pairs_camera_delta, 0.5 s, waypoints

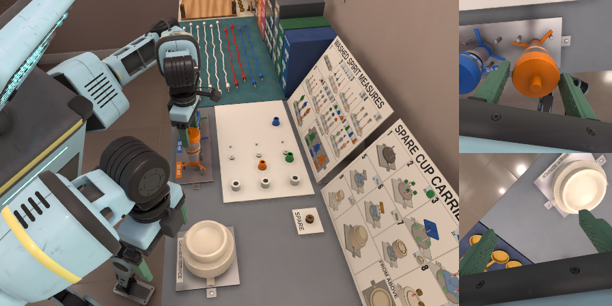R -118 166 568, 4 70 71, 41 -66 63, 110. L -115 -53 908, 3 70 71, -21 70 -68, 66. Base. Camera 755, -4 -70 -71

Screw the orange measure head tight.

R: position x=+0 y=+0 z=+0 | L: position x=+0 y=+1 z=+0 rotation rx=-1.9 ry=-43.9 rz=-44.7
